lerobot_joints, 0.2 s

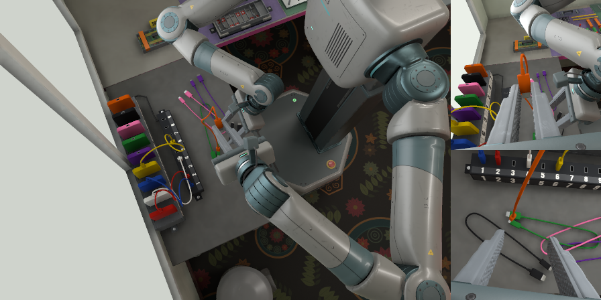R joints 66 8 -96 128 43 -111 120, 431 30 130, 42 -4 -91, -9 -100 0, 64. L joints 85 61 -77 125 120 -49 -34, 490 106 401, 2 -82 -57, -100 -2 0, 16. Torso joints 801. Base. Camera 609 388 1226, -12 -27 -96, -91 42 0
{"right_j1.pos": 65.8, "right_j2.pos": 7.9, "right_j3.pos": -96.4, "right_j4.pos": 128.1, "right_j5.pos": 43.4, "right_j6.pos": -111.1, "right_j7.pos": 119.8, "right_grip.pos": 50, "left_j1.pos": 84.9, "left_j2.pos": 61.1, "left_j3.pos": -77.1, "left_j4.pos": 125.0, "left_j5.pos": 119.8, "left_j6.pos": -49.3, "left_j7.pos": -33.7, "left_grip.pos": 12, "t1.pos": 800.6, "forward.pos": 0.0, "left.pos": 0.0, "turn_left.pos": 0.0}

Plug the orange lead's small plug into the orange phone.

{"right_j1.pos": 65.8, "right_j2.pos": 7.9, "right_j3.pos": -96.4, "right_j4.pos": 128.1, "right_j5.pos": 43.4, "right_j6.pos": -111.1, "right_j7.pos": 119.8, "right_grip.pos": 50, "left_j1.pos": 84.9, "left_j2.pos": 61.1, "left_j3.pos": -77.1, "left_j4.pos": 125.0, "left_j5.pos": 119.8, "left_j6.pos": -49.3, "left_j7.pos": -33.7, "left_grip.pos": 0, "t1.pos": 800.6, "forward.pos": 0.0, "left.pos": 0.1, "turn_left.pos": 0.0}
